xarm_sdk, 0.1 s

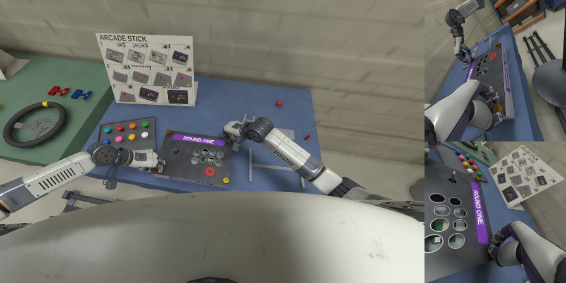R 467 -104 77, 0 1 -100, 76 65 1, 0, tips 27 51 118, 24 58 125, 6 62 126, -10 43 56, -22 42 51. L 337 236 75, 0 0 -100, -18 98 0, 15, tips 17 -32 124, 25 -63 125, 5 -62 125, -10 -43 56, -22 -41 51. Base. Head -3 62. Camera 115 -1 728, 47 -2 -88, -5 -100 0
right.set_servo_cartesian([467.0, -103.5, 76.6, 179.6, -0.2, 130.3])
right.set_gripper_position(0)
right.move_thumb(27.3, 51.4, 117.7)
right.move_index(23.6, 57.6, 124.8)
right.move_middle(6.4, 61.8, 125.6)
right.move_ring(-9.8, 42.5, 55.7)
right.move_little(-22.1, 41.9, 50.6)
left.set_servo_cartesian([336.9, 235.6, 75.1, -179.9, 0.0, -169.4])
left.set_gripper_position(133)
left.move_thumb(17.1, -32.4, 124.0)
left.move_index(24.8, -62.8, 125.4)
left.move_middle(5.1, -62.2, 124.7)
left.move_ring(-10.3, -43.1, 55.6)
left.move_little(-21.8, -41.5, 50.6)
base.move(0.0, 0.0, 0.0)
head.move(-2.9, 61.9)

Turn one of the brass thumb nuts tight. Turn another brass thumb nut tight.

right.set_servo_cartesian([465.9, -109.4, 75.6, 180.0, 0.1, 130.3])
right.set_gripper_position(5)
right.move_thumb(18.3, 55.9, 116.3)
right.move_index(21.6, 47.1, 120.8)
right.move_middle(5.5, 48.3, 120.1)
right.move_ring(-9.9, 42.3, 55.8)
right.move_little(-21.8, 41.9, 50.5)
left.set_servo_cartesian([335.8, 234.6, 76.0, -179.9, 0.0, -172.1])
left.set_gripper_position(3)
left.move_thumb(13.7, -59.6, 112.9)
left.move_index(21.3, -47.6, 120.2)
left.move_middle(5.4, -49.6, 119.3)
left.move_ring(-10.5, -43.5, 55.3)
left.move_little(-21.3, -41.5, 50.6)
base.move(0.0, -0.1, 0.0)
